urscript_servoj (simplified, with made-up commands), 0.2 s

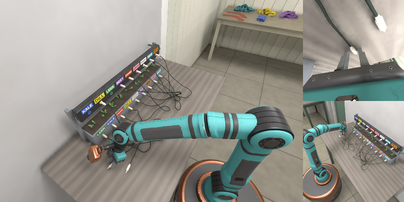R joints -38 0 113 25 49 -58, 523 450 22, 6 46 -89, -99 14 0, 28. Camera 128 497 833, 53 -45 -72, -66 -75 -2
servoj([-0.6646, 0.0019, 1.9756, 0.4395, 0.8549, -1.0052])
rq_move(189)

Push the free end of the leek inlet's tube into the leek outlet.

servoj([-0.6646, 0.0039, 1.9882, 0.4551, 0.8351, -1.0214])
